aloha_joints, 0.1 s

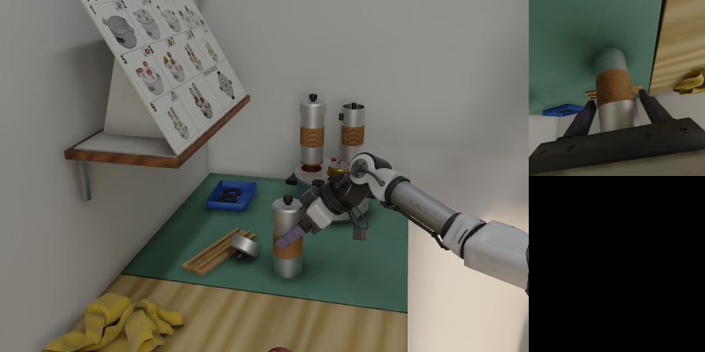R joints -85 67 94 122 140 63 138, 771 139 91, 71 0 -70, 0 100 0, 76. Torso joints 669. Base. Camera 466 1092 633, 33 -86 -38, -94 -35 -1
[-1.476, 1.175, 1.644, 2.130, 2.443, 1.092, 2.414, 0.69, 0.669, 0.000, 0.000, 0.000]

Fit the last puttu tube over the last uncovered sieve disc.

[-1.476, 1.175, 1.644, 2.130, 2.443, 1.092, 2.415, 0.33, 0.669, 0.000, 0.000, 0.000]
